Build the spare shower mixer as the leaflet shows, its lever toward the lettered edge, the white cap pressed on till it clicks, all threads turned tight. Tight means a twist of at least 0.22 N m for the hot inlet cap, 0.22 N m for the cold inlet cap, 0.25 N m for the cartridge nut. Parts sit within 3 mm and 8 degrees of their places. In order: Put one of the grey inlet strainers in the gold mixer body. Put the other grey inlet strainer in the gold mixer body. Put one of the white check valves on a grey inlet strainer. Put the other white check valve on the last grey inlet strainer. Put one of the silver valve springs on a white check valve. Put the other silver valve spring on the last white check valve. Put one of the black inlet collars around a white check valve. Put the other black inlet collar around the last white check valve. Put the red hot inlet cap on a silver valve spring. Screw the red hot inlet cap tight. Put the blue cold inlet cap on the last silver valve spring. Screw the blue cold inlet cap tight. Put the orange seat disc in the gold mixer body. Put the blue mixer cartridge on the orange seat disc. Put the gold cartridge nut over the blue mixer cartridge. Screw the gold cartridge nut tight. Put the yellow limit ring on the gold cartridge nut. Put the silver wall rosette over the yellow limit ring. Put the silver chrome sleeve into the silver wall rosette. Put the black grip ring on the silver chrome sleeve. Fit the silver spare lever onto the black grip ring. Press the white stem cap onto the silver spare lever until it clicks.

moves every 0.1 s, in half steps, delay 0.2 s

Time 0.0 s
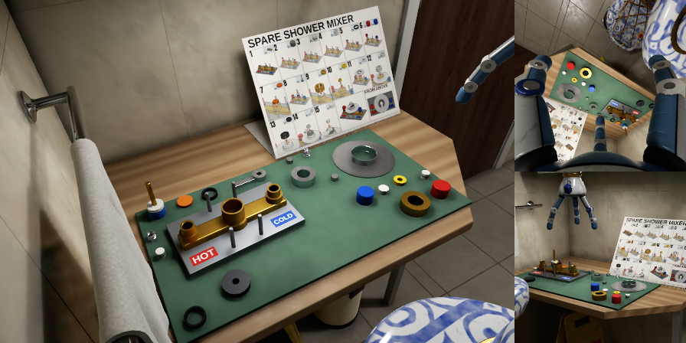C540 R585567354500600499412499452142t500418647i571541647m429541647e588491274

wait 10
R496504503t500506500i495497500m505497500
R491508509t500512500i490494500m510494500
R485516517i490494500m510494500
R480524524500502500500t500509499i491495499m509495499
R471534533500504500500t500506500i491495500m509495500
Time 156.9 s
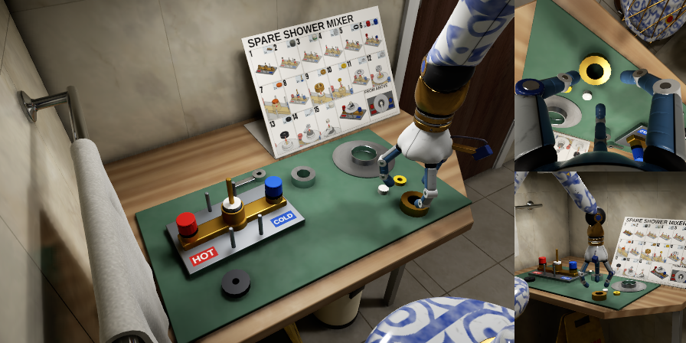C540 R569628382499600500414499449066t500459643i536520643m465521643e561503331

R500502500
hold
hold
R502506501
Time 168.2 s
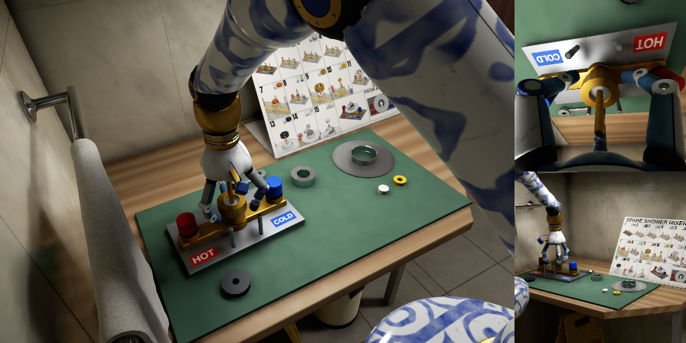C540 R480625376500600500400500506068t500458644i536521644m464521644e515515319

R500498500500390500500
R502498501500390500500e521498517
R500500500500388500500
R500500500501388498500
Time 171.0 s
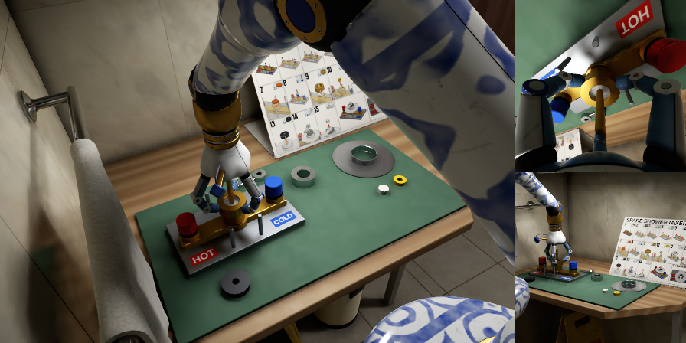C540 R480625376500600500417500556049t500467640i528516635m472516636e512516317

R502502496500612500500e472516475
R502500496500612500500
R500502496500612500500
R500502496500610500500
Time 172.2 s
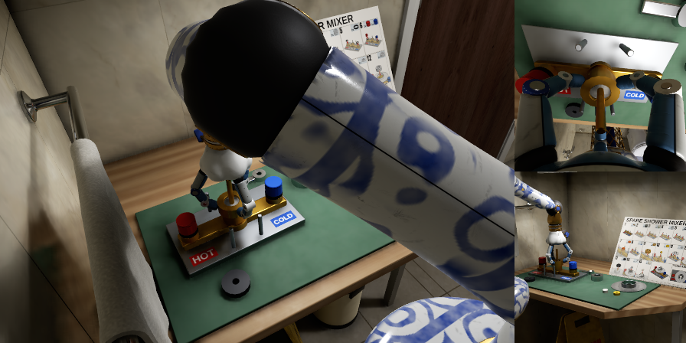C540 R480625376500600500600500499049t500467640i528516636m472516636e497528304

R500502496498472499500t500499501i500501502m499500502
R500504496498434499500t500498503i501501503m498501503e509490509
R501502498499406502500i501500504m498501504
R500500500500392500500t500494506i504501507m495503507
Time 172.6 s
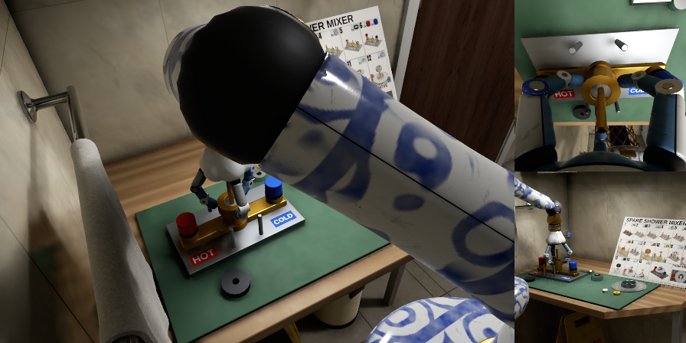C540 R480625376500600500600500498054t500465641i531519637m471517637e496528303

R500498500500388500500t500494503i504501507m495503505e519480516
R498500499500388500500t500495501i504502504m496502503
R500500500500388500500m498501501
R501498503500390500500t500500498i500500499
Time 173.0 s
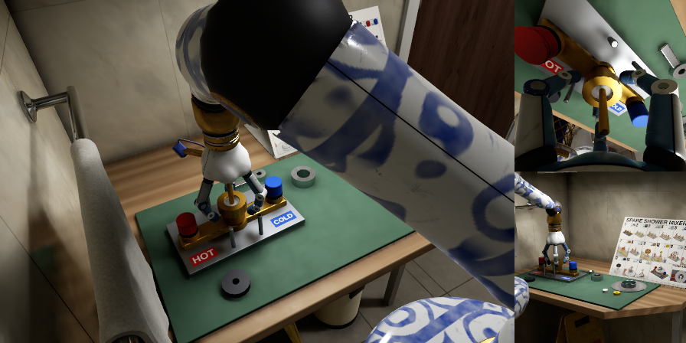C540 R480625375500600500571500570065t500459646i535520645m466520644e500524306

R502498501500388500500t500500499i500500499
R500498500500388500500m499500500
R500498500500388500500e522486519
R500498500500388500500
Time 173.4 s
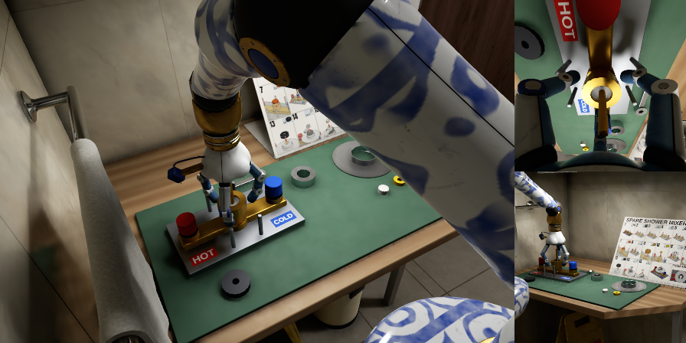C540 R480625376500600500495500600067t500459644i536521644m464521644e505520311

R500500500500388500500
R502500501500390500500
R502500501501390498500
R500498500501388498500
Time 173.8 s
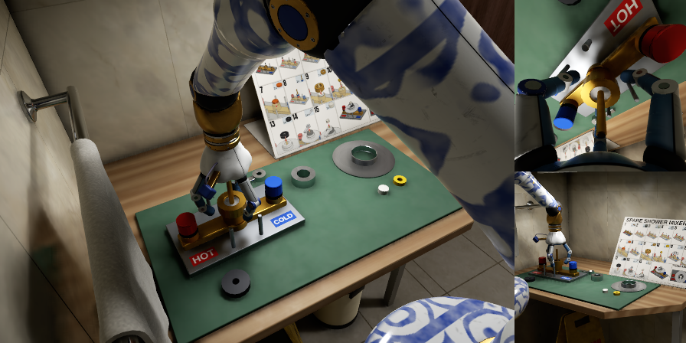C540 R480625375500600500423500564067t500459644i536521644m464521644e511517316

R500498500500388500500e522494519
R500500500500388500500
R500500500500388500500
R499498502500388500500
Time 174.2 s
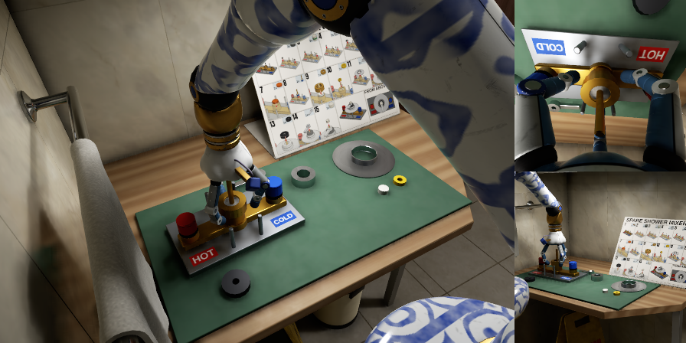C540 R480625376500600500401500485067t500459644i536521644m464521644e516515321

R500498500500390500500
R500500500500390500500
R502500501500388500500e520500518
R502500501502390501500t500502497i498499497m502499497
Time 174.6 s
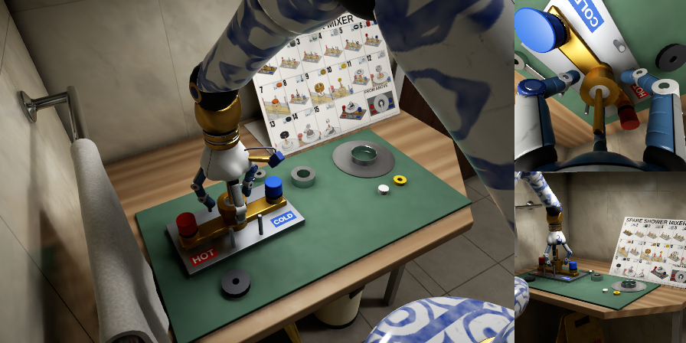C540 R480625376500600500436500423067t500459644i536521644m464521644e521514326

R500500500502404501500t500506493i493496490m507496490
R500498500501424498500t500511489i490495489m510495489
R500500500501456498500t500510495i496498499m504498499
Rt500506499i492496500m508496500
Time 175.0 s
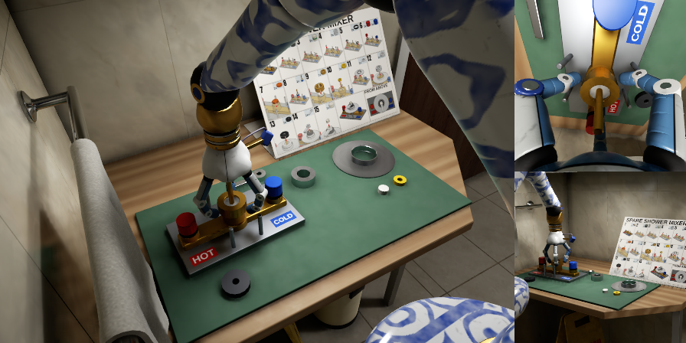C540 R480625376500600500517500402057t500463640i531518639m469518639e526514330

Rt500509499i487491497m514492497
R501500498t500510497i484490493m518490493
R501500498500504500500m517491493
R500500500499526502500m516492493
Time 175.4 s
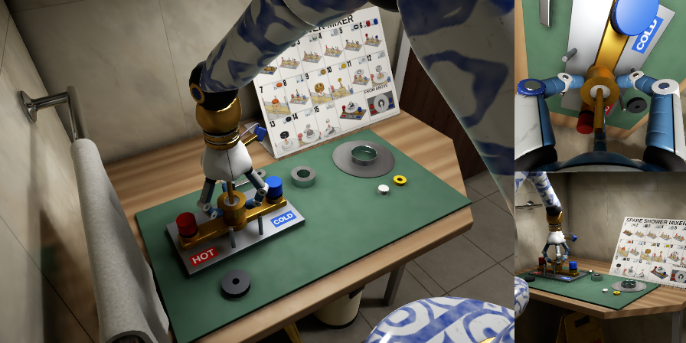C540 R480625376500600500530500404050t500467638i529516638m471516638e527514331

R500500500499556502500
R500500500500584500500i484493493
R501500498498602499500
R501500498498610499500e474500476
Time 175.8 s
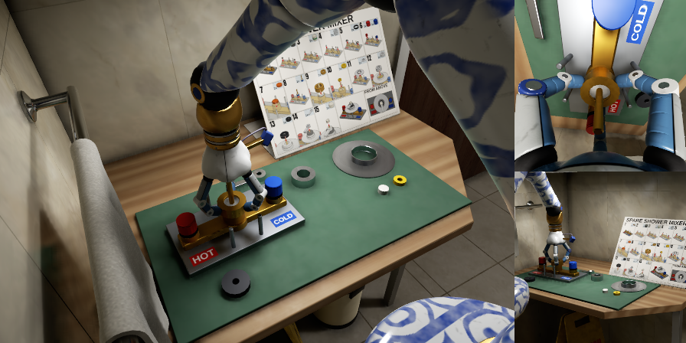C540 R480625376500600500501500400050t500467638i529515638m472516638e526514330

R500500500500612500500
R501500498500612500500
R501500498499612502500
R501500498499612502500e474506476
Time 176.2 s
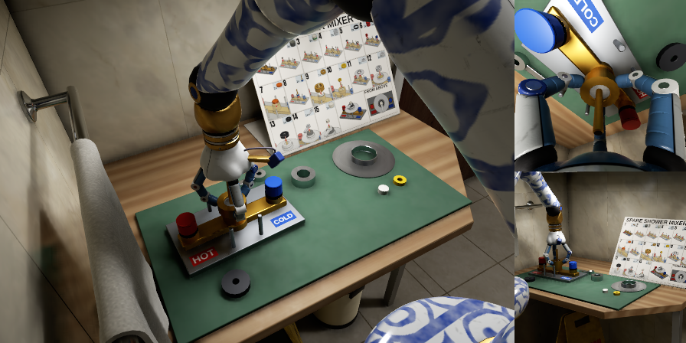C540 R480625376500600500428500431050t500467638i528515638m471516638e521514325

R501500498500610500500
R501500498500610500500
R501500498500612500500
R501500498498612499500
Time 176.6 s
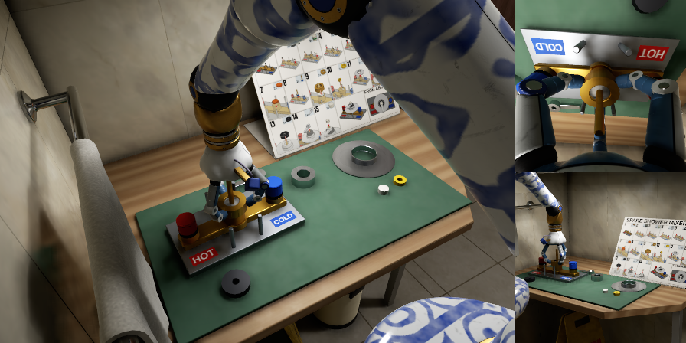C540 R480625376500600500400500496050t500467638i528516638m471516638e516515320

R501500498499612502500t500509498i484493494e471512477
R501502498499612502500
R502502496500612500500
R501502498500610500500
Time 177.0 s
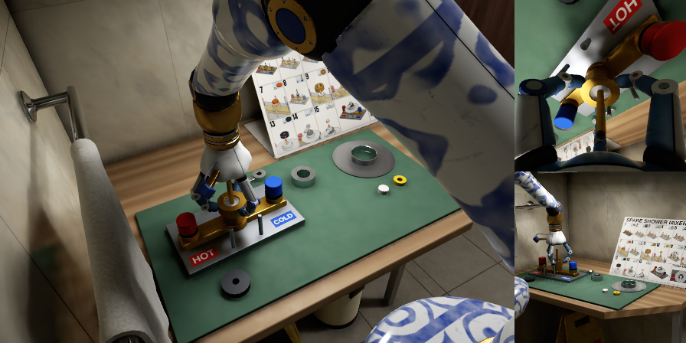C540 R480625376500600500439500579050t500467638i528516638m471516638e510517316

R499502497500612500500
R501502498500612500500
R502502496500612500500e472522475
R502502496500612500500
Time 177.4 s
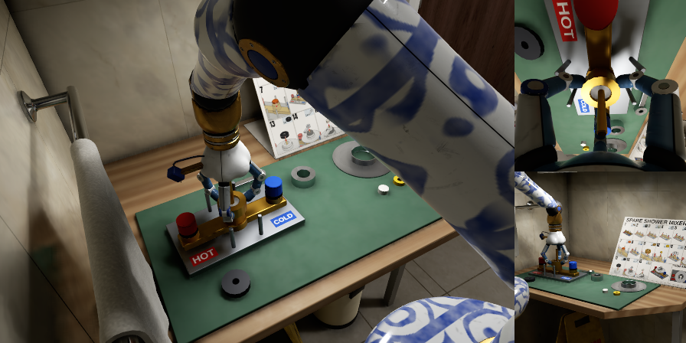C540 R480625376500600500517500598050t500468639i528517638m471517638e505520311

R502504496500612500500i483492492m516491492
R502504496500612500500
R502504496498610499500
R502504496498600499500e476526482
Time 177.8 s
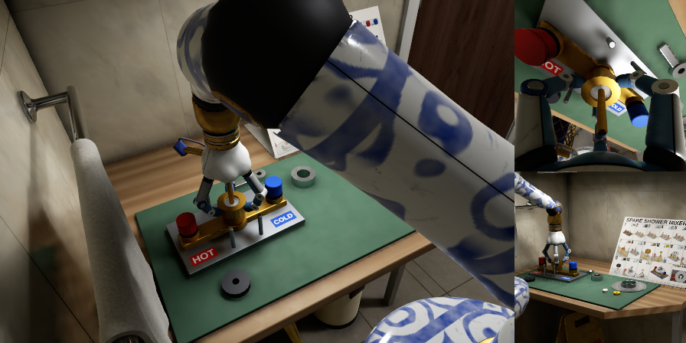C540 R480625376500600500585500553050t500468639i529516638m472517638e500524307

R500502496500584500500t500508496i486495494m512493495
R500502496501554498500t500502500i495498499m504498499
R502504496498518499500t500500501i500500501m500500501
R502502496498472499500t500500501i500501502m499501502
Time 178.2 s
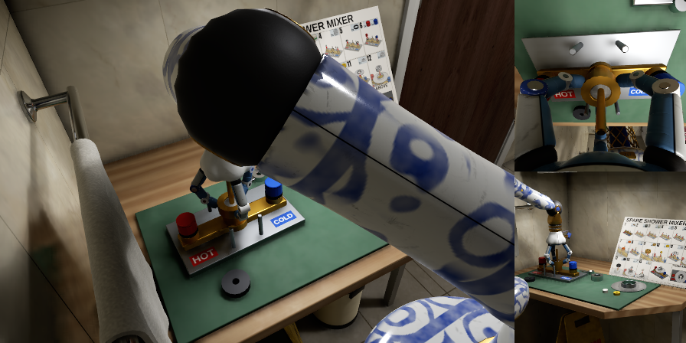C540 R480625376499600501599501487050t500468639i530516638m472517638e496529303

R501502498501434498500t500499502i500501503m498501503
R501502498501406498500t500498503i501501504m498501504
R501500498500392500500t500496505i502501506m497501505e519480516
R500498500500388500500t500497504i502500505m498501503
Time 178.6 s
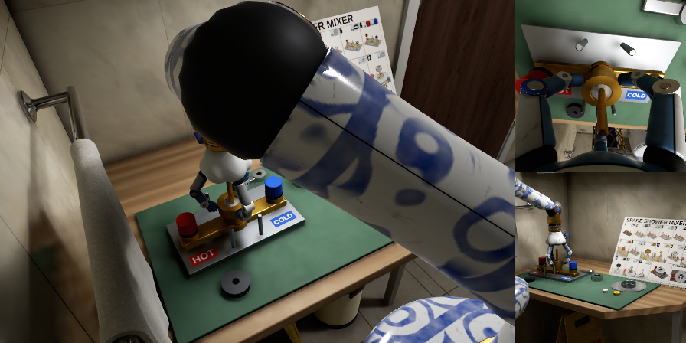C540 R480626376500600500599500515055t500465641i532518641m471518640e496528304

R499498502500388500500i501500503
R499498502500390500500t500498501i500500499m498501500
R502500501500388500500t500497500i500501498m497501500
R502500501500388500500t500497499i501501498m497501500e522484519
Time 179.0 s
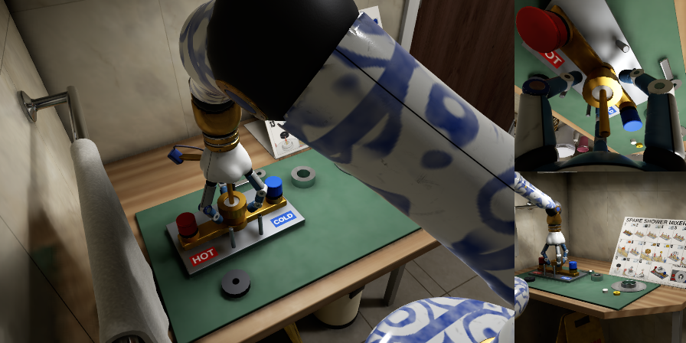C540 R480626376500600500556500583061t500462645i535519646m468519644e501523308

R500498500500388500500i502502499m497501500
R500498500500388500500
R500498500500388500500
R500500500500388500500t500499500
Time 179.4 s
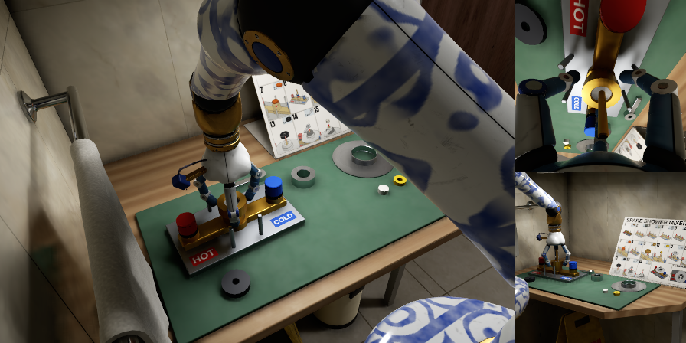C540 R480626376500600500485500599065t500459645i535520644m465520644e506519312

R500498500501390498500
R502498501501390498500e520492518
R499498502500388500500
R500500500500388500500
